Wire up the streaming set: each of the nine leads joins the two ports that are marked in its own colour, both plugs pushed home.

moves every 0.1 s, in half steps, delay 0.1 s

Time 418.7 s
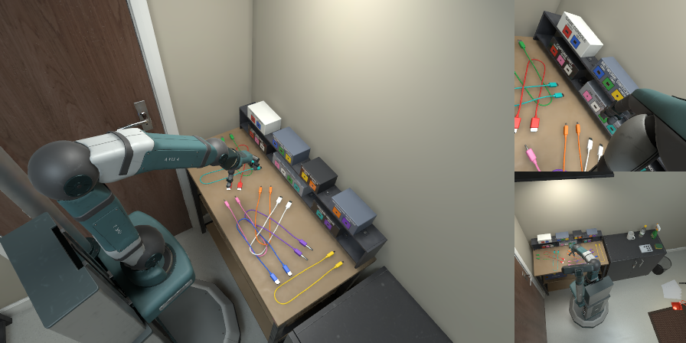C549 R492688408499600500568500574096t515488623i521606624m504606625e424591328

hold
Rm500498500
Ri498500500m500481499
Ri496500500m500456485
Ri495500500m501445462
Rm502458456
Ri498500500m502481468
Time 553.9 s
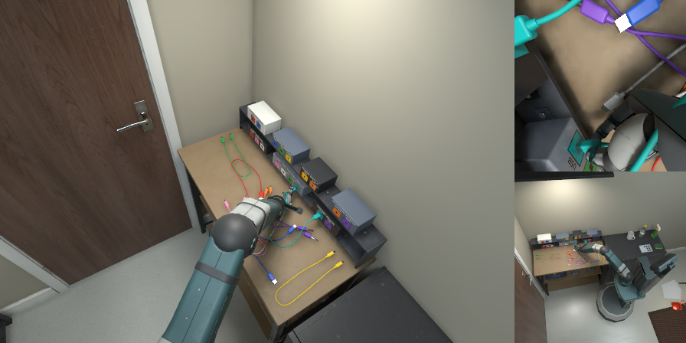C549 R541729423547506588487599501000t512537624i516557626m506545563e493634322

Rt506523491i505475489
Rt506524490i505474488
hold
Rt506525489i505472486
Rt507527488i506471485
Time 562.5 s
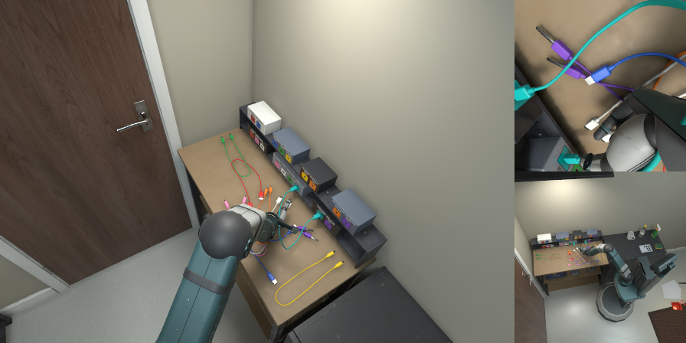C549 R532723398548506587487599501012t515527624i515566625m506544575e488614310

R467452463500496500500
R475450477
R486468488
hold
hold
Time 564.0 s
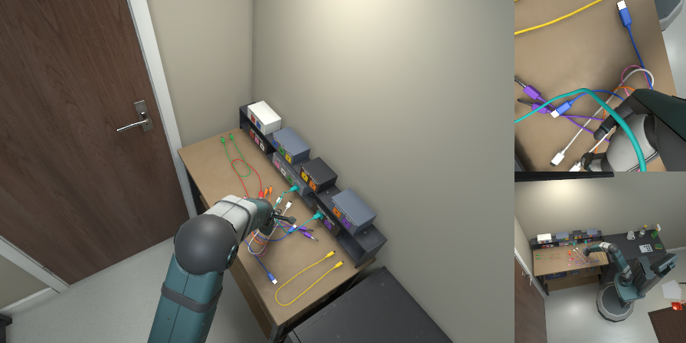C549 R524720385543555571464583457011t515528624i515566625m506544575e484605303

R486504465451506522500
R484500462453506521500
R481496459455506520500
R480494457455504520500
R483494461459504516500
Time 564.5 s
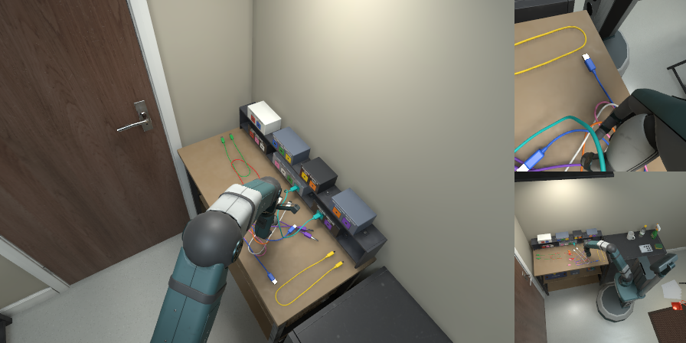C549 R519720373533587537448549430011t515528624i515566625m506544575e486611308

R486494468467504513500
R488494474473504511500
R490494480479502509500
R493496488488502504500
hold
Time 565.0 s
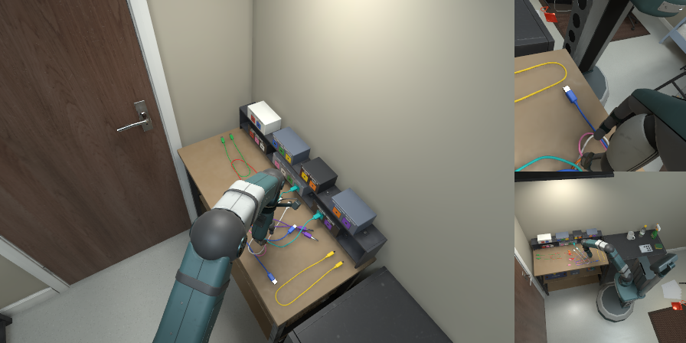C549 R516719366526595516443528423011t515528624i515566625m506544575e487615312

R500500500498500501500
hold
hold
R499482496504514492500t500493500i500506500
R498464494506530485500
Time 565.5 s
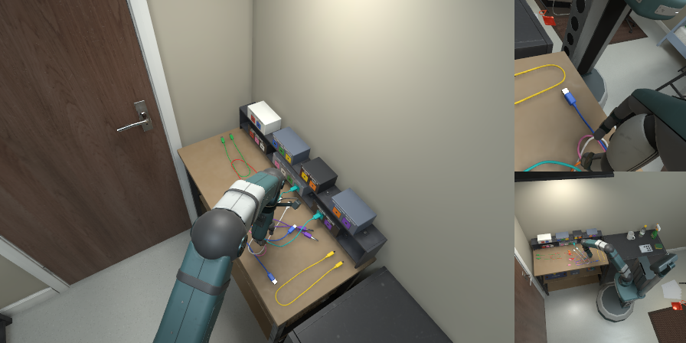C549 R516716365530594515439531427016t515525624i515568625m506544575e487614311

R501464494510542480500
R502476496511552479500
R505484496511558479500i500501500
R505488496514560479500
R506490498515562481500
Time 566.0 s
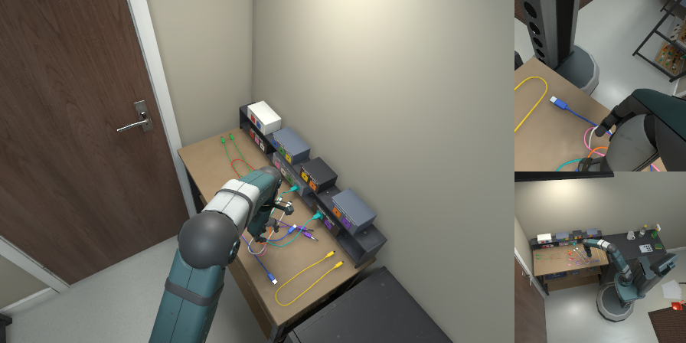C549 R517711364553585503420551470021t515522624i515572625m506544575e484607304

R506492498515564483500
R508494497518564487500
R509494498519564488500
R510494497518564491500
R510496497520564493500
